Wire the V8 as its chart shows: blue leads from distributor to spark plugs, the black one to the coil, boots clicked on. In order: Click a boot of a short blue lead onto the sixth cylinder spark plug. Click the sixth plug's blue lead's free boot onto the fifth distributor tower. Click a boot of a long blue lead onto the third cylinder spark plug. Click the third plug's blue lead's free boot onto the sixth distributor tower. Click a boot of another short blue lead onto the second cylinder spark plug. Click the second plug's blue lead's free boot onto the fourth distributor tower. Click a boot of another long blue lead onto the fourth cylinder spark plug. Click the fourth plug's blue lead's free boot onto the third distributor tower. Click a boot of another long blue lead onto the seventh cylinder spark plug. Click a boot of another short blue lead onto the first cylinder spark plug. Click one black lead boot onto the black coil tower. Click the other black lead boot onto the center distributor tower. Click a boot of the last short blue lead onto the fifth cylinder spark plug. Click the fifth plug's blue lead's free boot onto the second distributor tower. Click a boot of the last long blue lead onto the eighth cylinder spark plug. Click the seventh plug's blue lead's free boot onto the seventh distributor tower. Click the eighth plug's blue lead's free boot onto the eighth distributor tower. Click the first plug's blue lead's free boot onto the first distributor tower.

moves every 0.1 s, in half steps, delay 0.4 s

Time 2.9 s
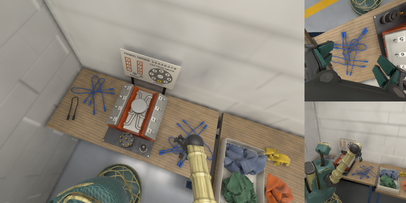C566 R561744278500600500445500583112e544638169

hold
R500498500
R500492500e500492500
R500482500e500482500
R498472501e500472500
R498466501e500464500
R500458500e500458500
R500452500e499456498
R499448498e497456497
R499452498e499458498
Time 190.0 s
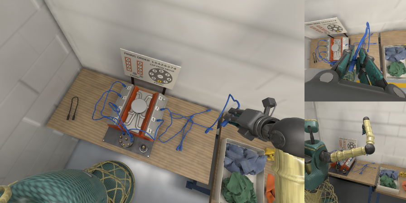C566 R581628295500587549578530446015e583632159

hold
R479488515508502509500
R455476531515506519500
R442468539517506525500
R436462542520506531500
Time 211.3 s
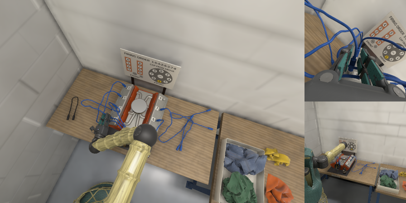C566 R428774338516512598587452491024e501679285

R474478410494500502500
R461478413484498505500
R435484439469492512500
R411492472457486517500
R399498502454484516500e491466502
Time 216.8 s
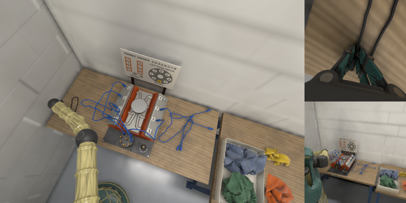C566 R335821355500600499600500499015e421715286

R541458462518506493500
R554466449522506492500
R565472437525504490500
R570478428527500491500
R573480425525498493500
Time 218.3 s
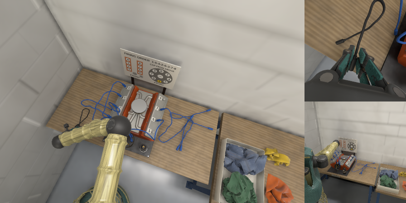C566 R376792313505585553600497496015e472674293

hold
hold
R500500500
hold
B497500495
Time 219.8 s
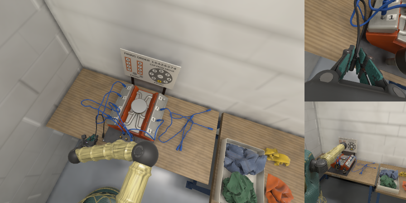C566 R410786297515581557597499477015e500672264

hold
hold
hold
hold
hold
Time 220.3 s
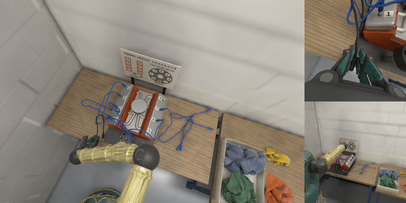C566 R412786296516581557597498476015e502672260

hold
hold
hold
R503476500503498500500
R510452500508496504500
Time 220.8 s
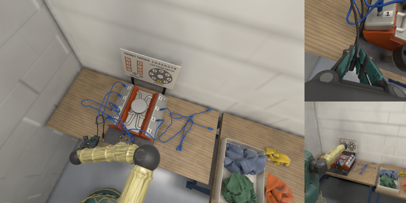C566 R412786296516581557597498476015e503672260

R523442502512492508500
R535446502517488512500
R547452501523484512500
R556458499528484513500
R563464495530484515500
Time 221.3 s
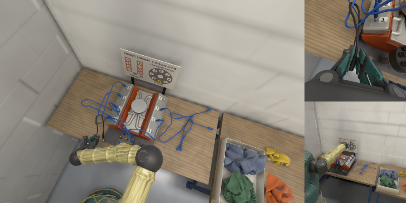C566 R413780297513579560598501478015e505669259

R569470490532486510500
R576476482535488508500
R580480479535492505500
R585482472537498501500
R589484467537504498500
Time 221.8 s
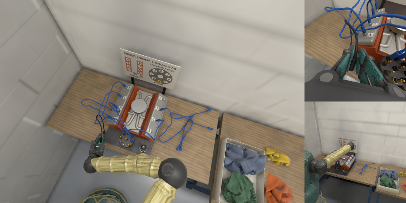C566 R430767296493561579599516496015e534666242

R594490460537508495500
R598492456539512491500
R603494453538516490500
R606496450536520487500e541538439
R609498448531526485500e536530445
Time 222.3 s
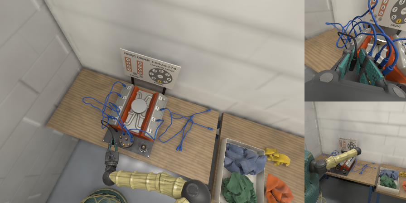C566 R450763289491536593598517503015e553674224

R609500448527530486500
R605504459517534486500
R598510478508534488500
R572516516502526493500
R546522548500514497500
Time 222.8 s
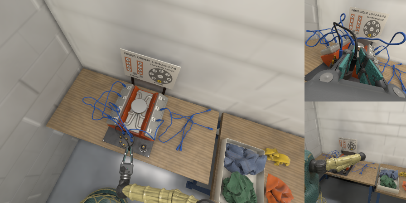C566 R478761275510506599599506490015e566683205

R527524558499508498500
R516520549
R509510527
R503502507
R500500500
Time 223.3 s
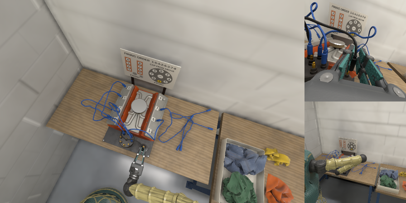C566 R498765277530499595595500470015e570686199

hold
hold
hold
hold
R497500500
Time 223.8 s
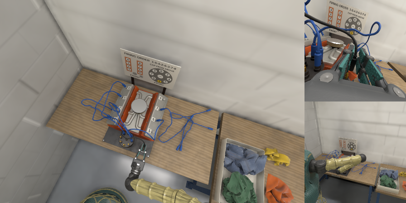C566 R500767282531500595595500469015e568687201

hold
hold
hold
R497500500
R496504498503500500500
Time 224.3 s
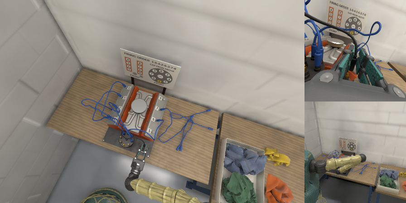C566 R500767282531500595595500469015e568687202

R496508498
R496510498
R496510498
R496510498501500502500
R496510498
R497512500
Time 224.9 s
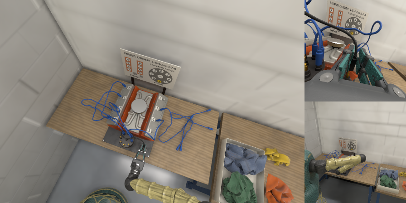C566 R499768282531499595595500469015e568688203

R500512500
R500510500
R499510498
R499510498
R499512498
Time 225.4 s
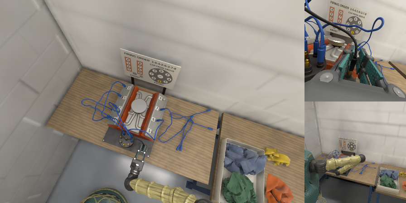C566 R498772282531499595595501469015e566690205

R499514498
R499518498497500500500
R499522498
R500520497
R500518497
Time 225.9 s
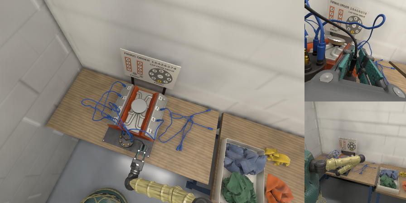C566 R499773282531498595595501469015e565691206

R500520497
hold
R500516497
hold
hold
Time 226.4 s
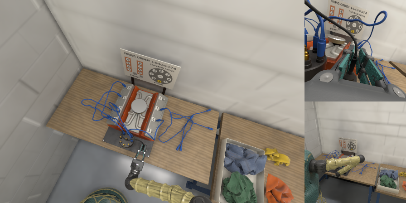C566 R499776282531497595595501469015e564693207

hold
R500506497
R500498497
R500496497
hold
hold
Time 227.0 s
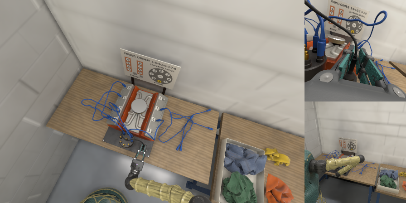C566 R499776282531496595595501469015e564694208

hold
R500496497500488500500
R502496496500474500500
R502496496500468500500
R502496496499468498500
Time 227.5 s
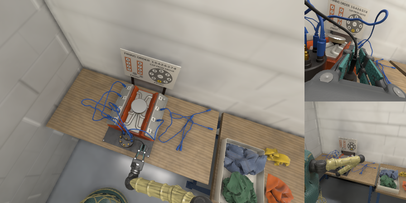C566 R499776282531499595595501469015e565693207

R502496496499468498500
R502496496502468499500
R502496496502468499500
R500496497499468498500
R500498497499468498500
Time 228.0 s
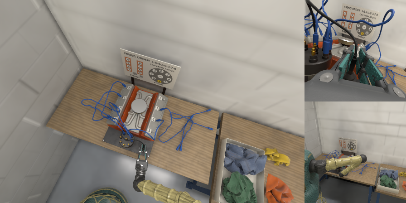C566 R499776282503499600600501497015e571685196

R500498497500468500500
R500498497500468500500
R500498497499468498500
R502498499499468498500
R500498497499470498500
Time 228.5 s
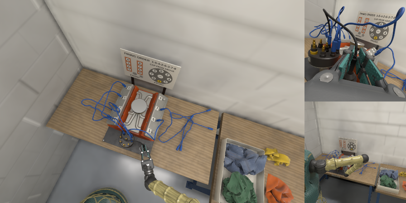C566 R500776283475498597597501525015e575680189

R500498497499482498500
hold
hold
hold
R499484496
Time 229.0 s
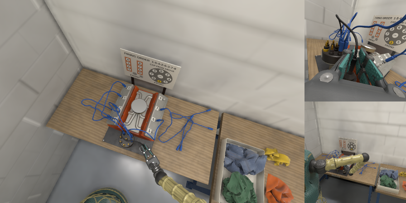C566 R501776283447499585585501553015e575674187

R499466496
R499448496
R499444496
R499468498
hold
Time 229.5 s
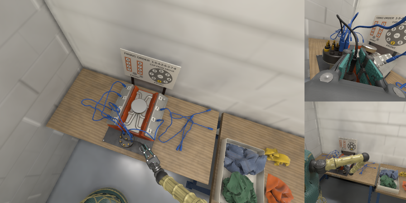C566 R501774283447499585585501553015e576673185

hold
R500498500503500500500
hold
hold
R498500501
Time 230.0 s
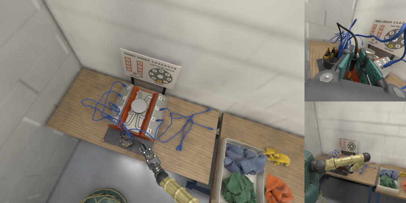C566 R501766282447499585585501553015e578670179

hold
R497488497
R492468491e511498463
R489452483
R484442474
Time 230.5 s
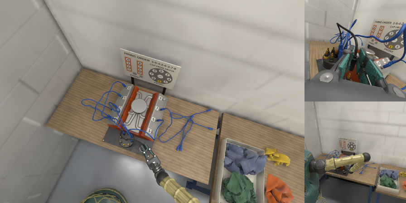C566 R501766282447498585585501553015e578670180

R484442467
R483452460
R483460457
R484468461
R485476469e506578393
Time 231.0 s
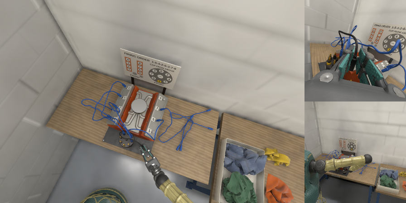C566 R498754277447499585585500553015e582669163

R487480474e499596388
R490482475
R490482472
R486478470
R490482475
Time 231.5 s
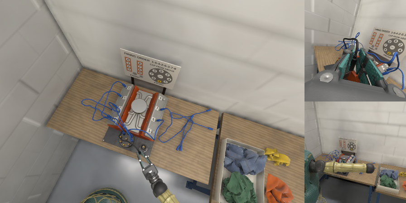C566 R494746268447498585585501553015e584687134

R494490487
hold
hold
hold
hold
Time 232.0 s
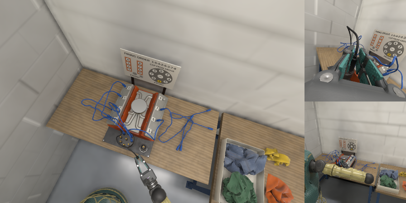C566 R491742262447498585585501553015e581698119

R499498498
R499498498
hold
hold
hold
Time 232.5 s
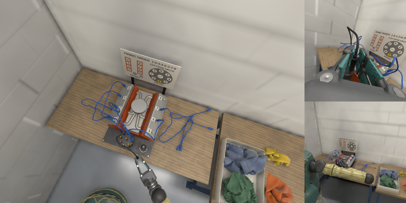C566 R491742262447498585585501553015e581698118

R488486489e497504484
R477474475e495506471
R470464465e489518455
R466458461
R464456459
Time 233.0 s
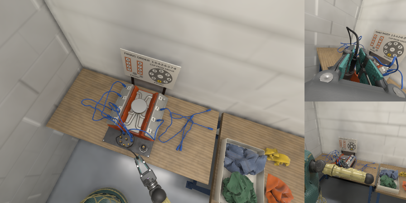C566 R491741261447498585585501553015e581699117

R466460461e481528454
R469466468e492506471
R476474476e496496485
R487484490e499498493
hold
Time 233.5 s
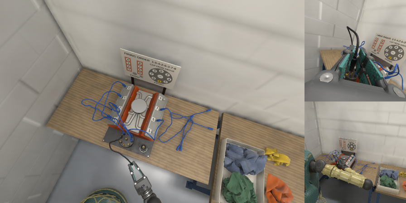C566 R483731252447498585585501553015e577706105

hold
R497500500
R497500500
hold
hold
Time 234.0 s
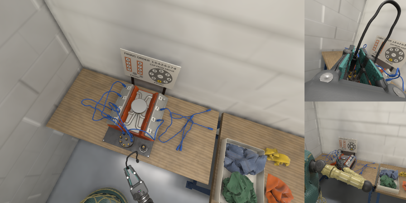C566 R479727248447498585585501553015e575707100

hold
hold
hold
hold
hold
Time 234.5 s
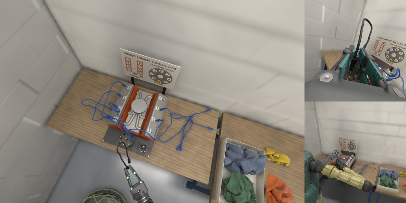C566 R479727248447498585585501553015e575707100

hold
hold
hold
hold
hold
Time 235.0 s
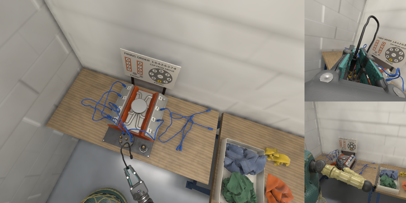C566 R479727248447498585585501553015e575707100

hold
hold
hold
hold
hold
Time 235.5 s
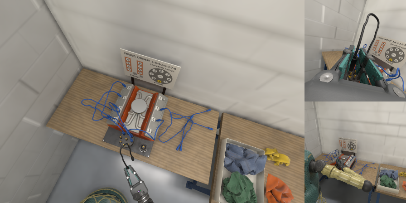C566 R479727248447498585585501553015e575707100

hold
hold
hold
hold
hold
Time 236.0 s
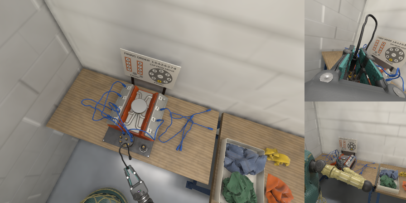C566 R479727248447498585585501553015e575707100

hold
hold
hold
hold
hold
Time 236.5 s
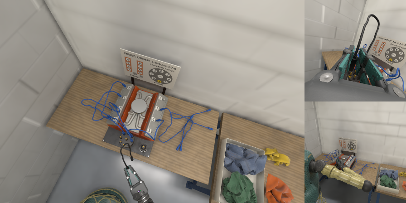C566 R479727248447498585585501553015e575707100

hold
hold
hold
hold
R504508512500506500500e507492518
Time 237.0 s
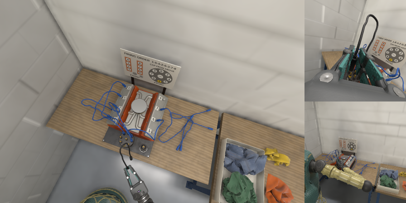C566 R479727248447498585585501553015e575707100

R510518525500514500500e521466548
R515528537500522500500e532440584
R520536543500530500500e537426612
R518534542500532500500e532424629
R516528533499530498500e522422632
R514524527499526498500e513420636
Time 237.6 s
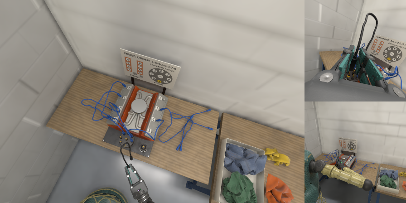C566 R480729250451498587587501549015e577704105

R513522526500526500500
R514524527500528500500e492438653
R515528531500532500500e480462650
R516532533500538500500e470476663
R516536536500542500500
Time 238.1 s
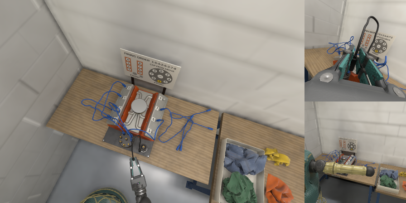C566 R486737260474498597597500526015e585684137

R518542542500546500500
R520546543500550500500
R520550541500550500500
R516552536501546502500e443556605
R514552533501540502500e454566573
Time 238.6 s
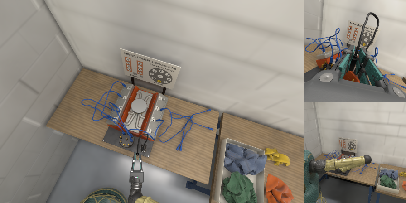C566 R491746269508499600600500492015e576675185

R513550528500534500500
R510548525500524500500
R505538519500512500500
R502518509
R500502500500502503500
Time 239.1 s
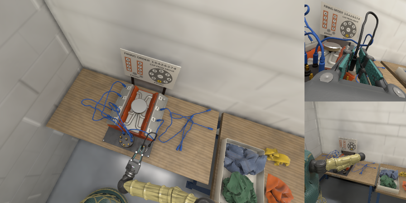C566 R496759279544498590590500456015e565686208

R499498498
R498500501500500500500
R498500501
hold
hold
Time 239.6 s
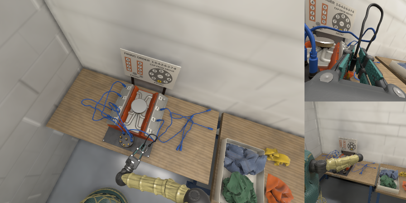C566 R498767282554499584584500446015e560693214

hold
hold
hold
hold
hold
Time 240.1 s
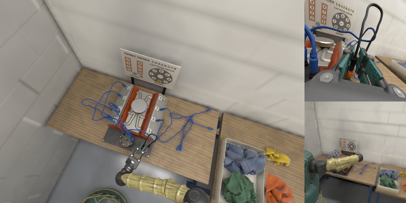C566 R498767282554499584584500446015e560693214

hold
hold
R499504498
R499508498
R499510498
